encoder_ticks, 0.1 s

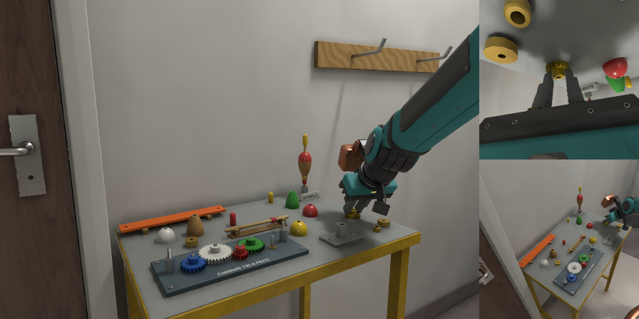R joints -3 -5 126 15 21 -21, 689 53 24, 62 13 -77, -20 98 0, 21. Camera -78 287 289, 98 7 -17, 6 -100 -2
2015,1989,3476,2222,2288,1808,21

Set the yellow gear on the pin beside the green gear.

2015,1989,3476,2221,2288,1809,0
